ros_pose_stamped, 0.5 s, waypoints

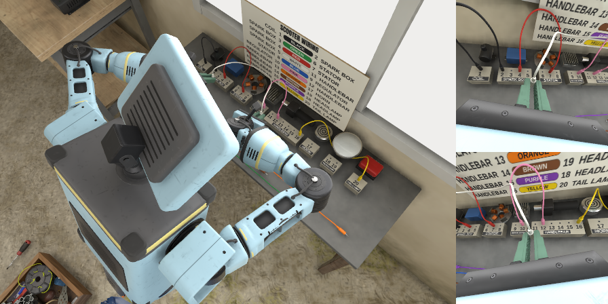R 528 19 134, 75 14 -65, 19 -98 0, 10. L 528 281 132, 74 -14 -66, -19 -98 0, 10. Base. Camera 80 -401 1189, 23 35 -91, 70 -71 -10
right_pose: {position: {x: 0.5282, y: 0.0190, z: 0.1344}, orientation: {x: -0.904, y: -0.088, z: -0.417, w: 0.039}}
right_gripper: {position: 0.0096}
left_pose: {position: {x: 0.5276, y: 0.2806, z: 0.1321}, orientation: {x: 0.906, y: -0.090, z: 0.413, w: 0.039}}
left_gripper: {position: 0.0096}
base: {forward: 0.0000, left: 0.0000, turn_left: 0.000}

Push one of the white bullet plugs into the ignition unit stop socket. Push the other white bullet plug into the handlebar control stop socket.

right_pose: {position: {x: 0.5989, y: 0.0247, z: 0.0790}, orientation: {x: -0.903, y: -0.088, z: -0.420, w: 0.040}}
right_gripper: {position: 0.0000}
left_pose: {position: {x: 0.5982, y: 0.2760, z: 0.0790}, orientation: {x: 0.904, y: -0.091, z: 0.416, w: 0.037}}
left_gripper: {position: 0.0005}
base: {forward: 0.0000, left: 0.0001, turn_left: 0.000}
